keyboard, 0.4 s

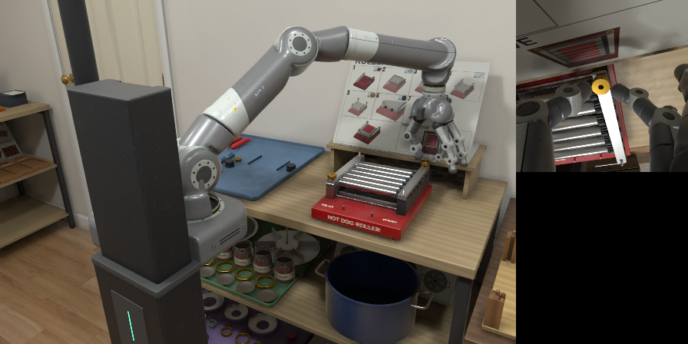R 468 484 1218, 0 100 0, 65 0 -76, 24, tips 0 -25 175, 30 95 176, 0 22 178, -30 95 176. Base. Camera 620, -2 39 92, 100 5 0

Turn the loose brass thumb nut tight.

> a1 r4 i2 q9 l2 z3 thumb 0 -1 1 index 0 25 -15 middle 0 1 0 ring 0 22 -13
